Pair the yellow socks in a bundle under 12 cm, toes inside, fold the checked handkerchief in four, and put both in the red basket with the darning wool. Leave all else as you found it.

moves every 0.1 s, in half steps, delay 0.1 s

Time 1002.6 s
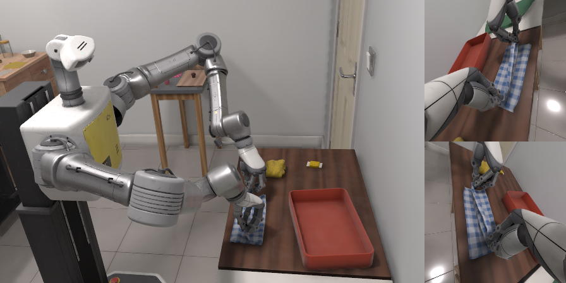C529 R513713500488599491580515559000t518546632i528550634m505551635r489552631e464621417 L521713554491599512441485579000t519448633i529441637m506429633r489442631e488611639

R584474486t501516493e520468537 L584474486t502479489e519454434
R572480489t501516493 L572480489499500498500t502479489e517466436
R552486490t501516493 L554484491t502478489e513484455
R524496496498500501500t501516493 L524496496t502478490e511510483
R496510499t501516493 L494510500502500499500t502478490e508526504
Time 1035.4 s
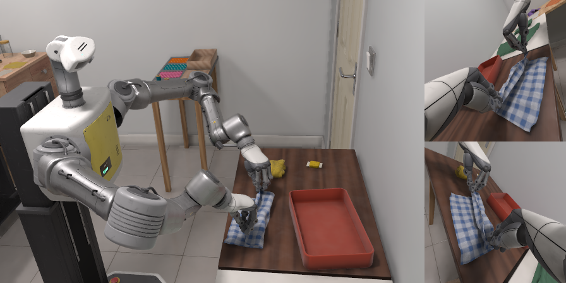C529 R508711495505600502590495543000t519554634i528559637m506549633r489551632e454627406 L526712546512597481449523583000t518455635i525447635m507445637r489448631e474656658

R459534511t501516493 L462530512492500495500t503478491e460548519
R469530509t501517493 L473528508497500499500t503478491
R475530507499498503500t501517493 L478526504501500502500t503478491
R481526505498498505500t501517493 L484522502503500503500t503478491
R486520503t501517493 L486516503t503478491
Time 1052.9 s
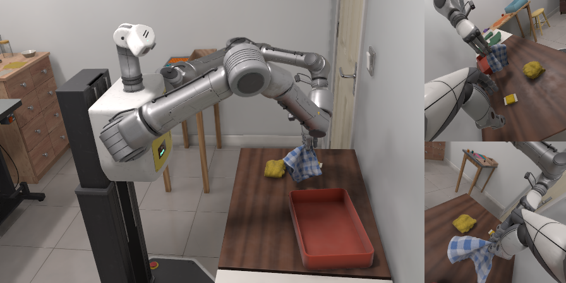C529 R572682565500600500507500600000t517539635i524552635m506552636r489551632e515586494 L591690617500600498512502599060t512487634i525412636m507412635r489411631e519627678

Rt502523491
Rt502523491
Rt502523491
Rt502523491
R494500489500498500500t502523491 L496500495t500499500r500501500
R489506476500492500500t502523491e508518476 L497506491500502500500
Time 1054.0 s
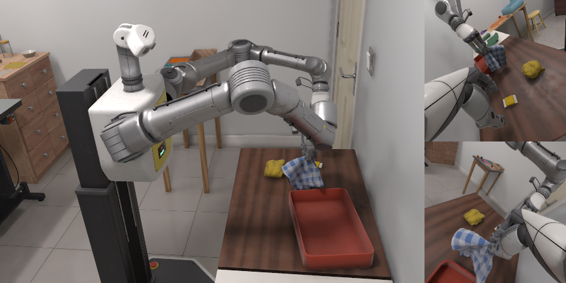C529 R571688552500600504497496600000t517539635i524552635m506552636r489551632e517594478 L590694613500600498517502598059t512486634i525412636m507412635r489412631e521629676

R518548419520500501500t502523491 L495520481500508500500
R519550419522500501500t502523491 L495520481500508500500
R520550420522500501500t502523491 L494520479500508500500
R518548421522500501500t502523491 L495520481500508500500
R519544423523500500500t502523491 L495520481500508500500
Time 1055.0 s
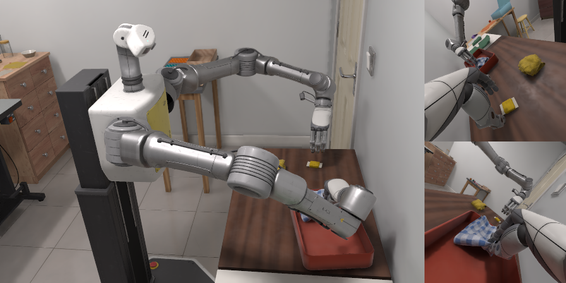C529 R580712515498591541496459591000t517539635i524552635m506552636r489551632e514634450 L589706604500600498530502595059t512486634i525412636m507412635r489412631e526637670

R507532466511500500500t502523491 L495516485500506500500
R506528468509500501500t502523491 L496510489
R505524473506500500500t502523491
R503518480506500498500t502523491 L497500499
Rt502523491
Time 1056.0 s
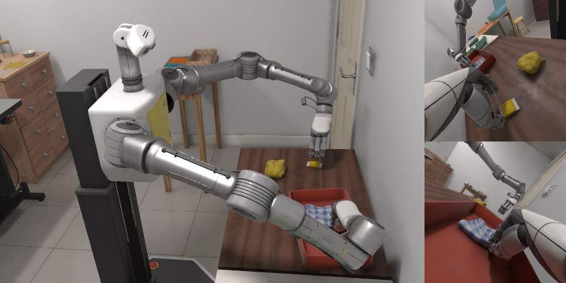C529 R583721505498586550496450586000t517539635i524552635m506552636r489551632e513649451 L589710601499600498534502594059t512486634i525412636m507412635r489412631e528640667

R496498501t502523491
Rt502523491
Rt502523491
Rt502523491
Rt502523491
Rt502522492 L497498499
Rt501515495i499495498m500499498r500505500 L496508499
Rt500502498i500508500m500510499r500511500 L494522500
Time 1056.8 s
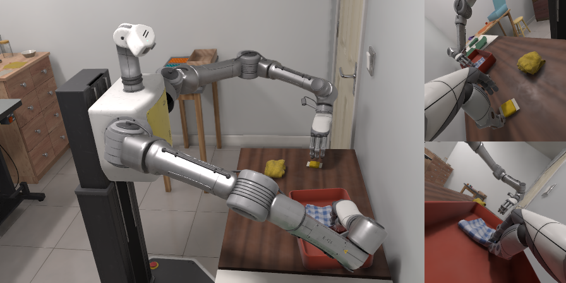C529 R583721505498587550496450586000t517539635i524552635m506552636r489552632e513649451 L589710601499600498534502594059t512486634i525412636m507412635r489412631e528639667

Rt499493499i500515501m500514500r500515501 L493536498
Rt498490500i500518501m500516500r500510499 L493544498502498499500
Ri500512500r500509500 L494542500
Ri500504499m500505500 L496534499
R496500499t499495501m500501500 L497526499
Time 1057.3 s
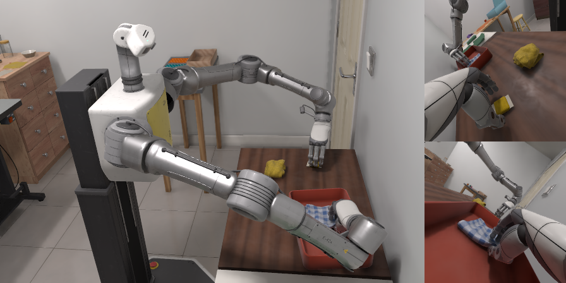C529 R583721505498587550496450586019t516535633i525570636m507570635r489568631e513649451 L588720601499600499533501594059t512486634i525412636m507412635r489412631e528643667

Rt499495501i500499500r500501500 L497520499
Rt499494501 L497512499
hold
Rt499493501
Rt499493502 Lt500498500i500502500m500502500r500502500
Lt501495500i500505500m500505500r500505500
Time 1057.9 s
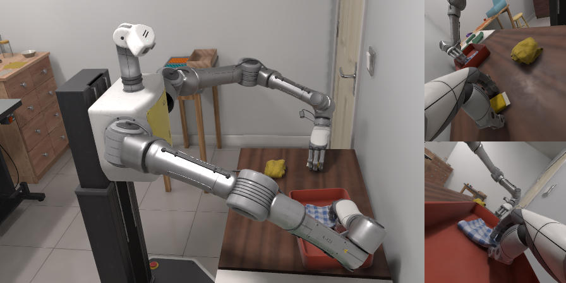C529 R583721505498587550496450586020t516534633i525569635m507570635r489570632e513649451 L588724601499600499533501594059t512486634i525412636m507412635r489412631e528646666

Rt499492502 Lt501492500i500509500m500508500r500508500
Lt502490500i500510500m500510500r500510500
Lt502489500i500511500m500511500r500511500
Rt498491502 Lt502490500i500511500m500511500r500511500
Lt502490500i500506500m500510500r500505500
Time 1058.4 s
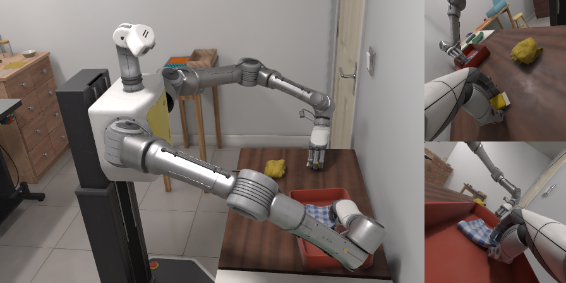C529 R583721505498587550496450586020t516534634i525569635m507570635r489570632e513649451 L588724601499600499533501594034t514475634i525425636m507425635r489425631e528646666

Lt501495500i500506500m500505500r500505500
Rt498490501 Lt501496500m500503500r500504500
Lt500498500i500502500m500501500
Lt500495499i499504499m500503500r500505500
Rt498490501 Lt501493498i499505498m500503499r500507500
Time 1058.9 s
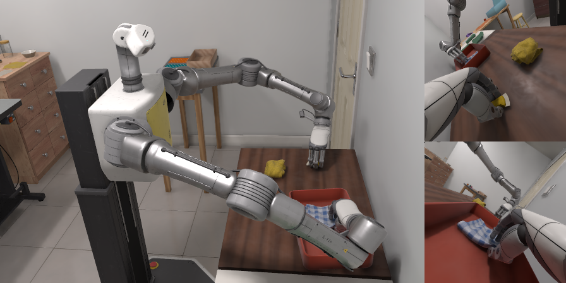C529 R583721506498587550496450586021t516533634i525569635m507570635r489570632e514649451 L588724601499600499533501594021t515469635i525432636m507432636r489433631e528646666

R497502497 Lm500503499
R497494486t498489502 Lt500495499
R497482475498502501500t498486501i500503500m500502500r500503500
R497464474496502501500t497484501i500506500m500506500r500506500
R497444480492502501500t498488499i500509500m500509500r500509500 L497494499t500497499
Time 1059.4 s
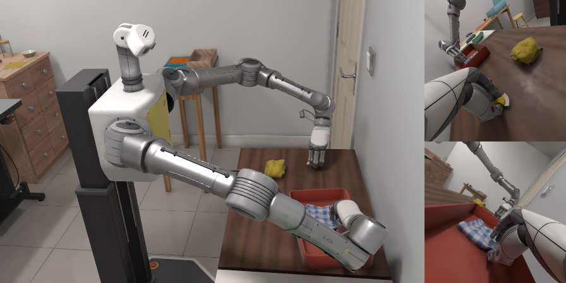C529 R583719502498587549497451587033t514522635i525571635m507571635r489572632e513648450 L588724601499600499533501594013t516464634i524436634m507435635r489439631e528646666

R493418498480504499500t499496499i500511500m500510500r500510500 L499480503t500497499i500502500m500502500
R485404523472506499500t500498499i500511500m500511500r500511500 L500462506t500497499r500501500e504480499
R470418558472506499500t500497499i500511500m500511500r500511500 L503436508t500497500e503466501
R459448585478504499500t499493500i500511500m500511500r500511500 L505420509t500498500e503462501
R451474601484504502500t498491500i500511500m500511500r500511500 L505428509t500499500i500501500r500501500e501468502
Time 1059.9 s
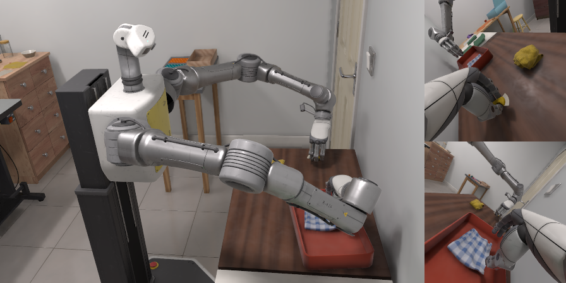C529 R580701508500595532501468595058t512513634i525588635m507588635r489588632e510624444 L588715602500600499533501594013t516464634i525436635m507435635r489440631e528642667

R448486604487504500500t498490500i500511500m500511500r500511500 L502448506
R446490605489504500500t498489500i500511500m500511500r500511500 L501472502t500499500r500501500
R446488605489502500500t498489500i500511500m500511500r500511500 Lt500499500
R448492604489502500500t498489499m500511500r500511500 L497498499
R449494606489504500500t499492499i500505500m500509500r500509499 Lr500501500
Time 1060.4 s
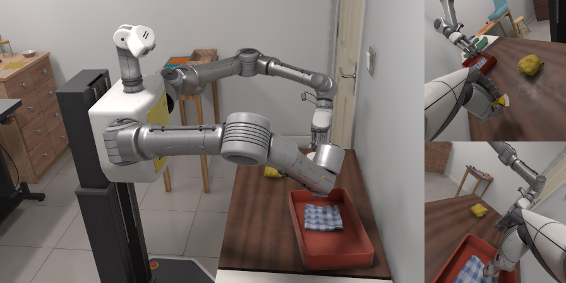C529 R567697534501598520504480598093t510496634i525606635m507606635r489606632e511610450 L589706603499600499533501594014t516466634i525436635m507436635r489441631e528636668

R451498605490504502500i500505499 Lt500499500
R453500606490504502500
R456506607489502500500
R459510609491502499500i500501500
R460514608492502501500
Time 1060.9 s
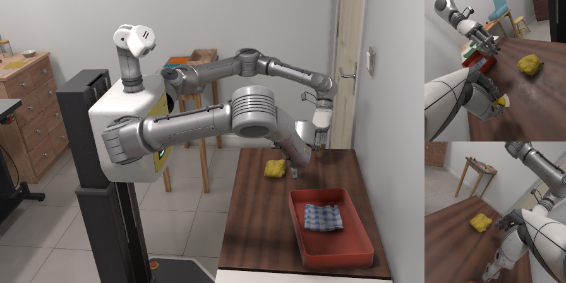C529 R556698561501599510507490599104t509490633i525612634m507613635r489613631e517603468 L589706603499600499533501594015t516466635i525436635m507436635r489442632e528636668

R464516607492504501500
R465516604493504498500
R466516600493502498500
R472510576496500499500
R480506550497500499500
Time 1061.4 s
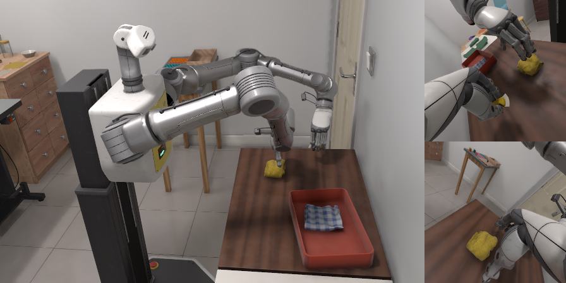C529 R547703588500600502509498600104t509490633i525612635m507613635r489614631e521600494 L589706603499600499533501594015t516466635i525436635m507436635r489442632e528636668

R489502523
hold
hold
L497498499
R497500499t501504501i500496501m500498500r500497500
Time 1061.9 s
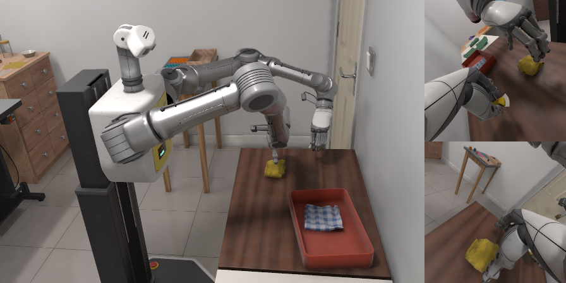C529 R546704592501600502510498600104t509490633i525612635m507613635r489614631e521600501 L589706603499600499533501594015t516466635i525436635m507436635r489442632e528636668

R499510498m500499500r500495500
R499522496t500506501i500495501m500498500
R499538496t500501500i500499500
R499550496500500500500
R499550496t500504500i500498500m500498500
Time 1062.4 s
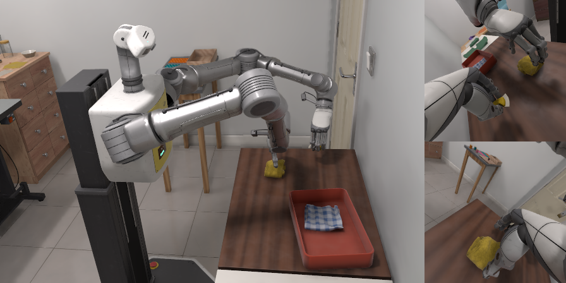C529 R546710592500600502510498600098t510495634i525608636m507611635r489609631e523604501 L589706603499600499533501594015t516466635i525436635m507436635r489442632e528637668

R499544496t500499500i500499500
R497538497t500501500i500499500
R496538499t500497499i500501499m500498500
R497532499i500501500
R497526499m500499500
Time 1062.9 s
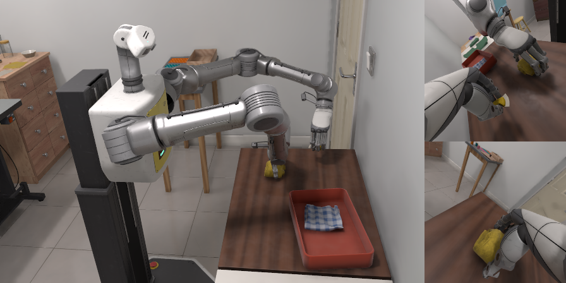C529 R546721592500600502510498600096t510496634i525607635m507608635r489609631e525615501 L589706603499600499533501594015t516466635i525436635m507436635r489442632e528636668

R497514499
R497504499
hold
Rt501504500i500499499m500498500r500497500
Rt501507501i500496500m500494500r500493500
Rt501509501i500493500m500491500r500491500
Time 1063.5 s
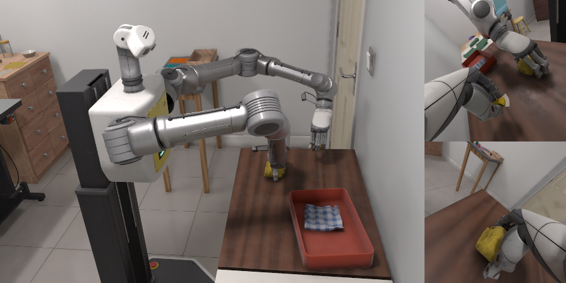C529 R546724592500600502510498600094t510497633i525606635m507607635r489607631e526619501 L589706603499600499533501594015t516466635i525436635m507436635r489442632e528636668

Rt502510500i500491500m500490500r500490500
Rt502511500i500489500m500490500r500490500
Rt502510500i500489500m500489500r500489500
Rt502510500i500489500m500489500r500489500
Rt502510500i500489500m500489500r500489500
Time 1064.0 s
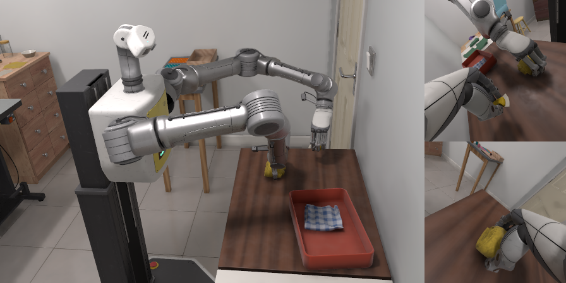C529 R546724592500600502510498600063t512512634i525591635m507590635r489590631e526619501 L589706603499600499533501594015t516466635i525436635m507436635r489442632e528637668

Rt502510500i500489500m500489500r500489500
Rt501509500i500489500m500489500r500489500
Rt501509500i500489500m500489500r500489500
Rt502509500i500495500m500495500r500496500
Rt500503500i500495500m500496500r500496500
